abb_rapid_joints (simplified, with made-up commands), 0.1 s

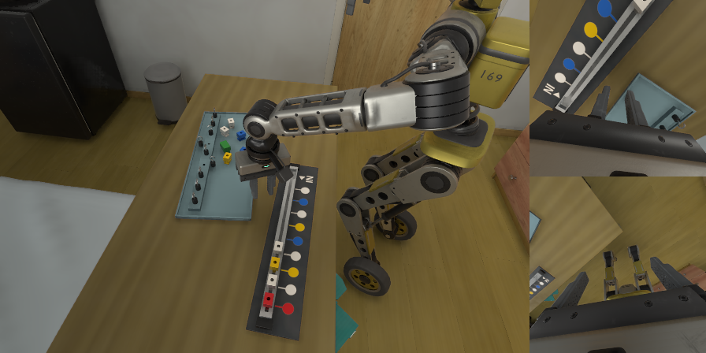R joints 123 18 -87 99 -57 98 -97, 341 -16 300, 0 0 -100, 0 -100 0, 110. L joints 38 111 -62 96 -75 68 -50, 257 588 66, 0 0 -100, 60 80 0, 28. Torso joints 368. Base. Camera -30 984 641, 39 -56 -73, -81 -59 1
T_ROB_R: MoveAbsJ [123.1,18.2,-87.3,98.6,-56.7,97.5,-96.6], v10, fine, tool0;
T_ROB_R: g_MoveTo 110.0;
T_ROB_L: MoveAbsJ [37.8,111.2,-61.5,96.2,-74.6,67.6,-50.2], v10, fine, tool0;
T_ROB_L: g_MoveTo 27.9;
Set_torso [367.8];
Set_base [0.0,0.0,0.0];

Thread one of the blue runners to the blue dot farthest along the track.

T_ROB_R: MoveAbsJ [123.1,18.2,-87.2,98.5,-56.6,97.6,-96.6], v10, fine, tool0;
T_ROB_L: MoveAbsJ [36.1,105.1,-53.6,97.5,-79.7,72.5,-32.4], v400, fine, tool0;
